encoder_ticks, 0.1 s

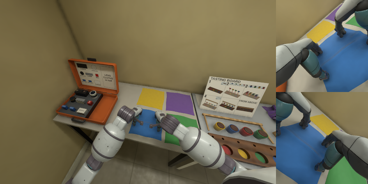R joints 12 42 -33 130 4 -80 55, 475 -195 821, 0 0 -100, 99 -13 0, 91, tips 21 2 153, 30 113 155, 5 114 154. L joints 21 13 -35 116 8 -79 13, 530 -35 822, 0 1 -100, -89 46 1, 89, tips 21 -3 153, 30 -112 155, 5 -113 154. Torso joints 543. Base. Head -5 45. Camera 143 -7 1524, 70 -6 -71, -9 -100 0
2185,2523,1678,3525,2094,1135,2679,91,21,2,153,30,113,155,5,114,154,2283,2201,1649,3373,2142,1151,2192,89,21,-3,153,30,-112,155,5,-113,154,543,0,0,2048,1990,2560

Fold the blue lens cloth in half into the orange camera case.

2185,2523,1677,3523,2093,1138,2679,91,21,2,154,30,113,155,5,114,154,2281,2202,1649,3370,2141,1155,2192,89,21,-3,153,30,-113,155,5,-113,154,543,0,0,2048,1990,2560
